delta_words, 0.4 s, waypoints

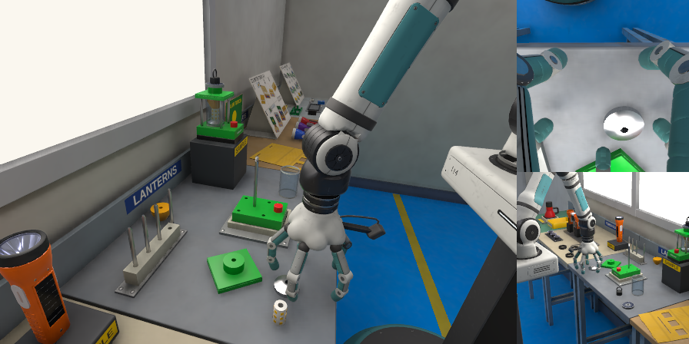R 117 399 407, 0 100 0, -93 0 -36, 113, tips 0 -64 147, 62 -20 147, 38 52 147, -38 52 147, -61 -20 147. Camera 428, 2 43 90, 100 -5 0

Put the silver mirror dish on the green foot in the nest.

R left 1 down 8 tipaway 0 open 1t500500500i500500500m500500500r500500500l500500500
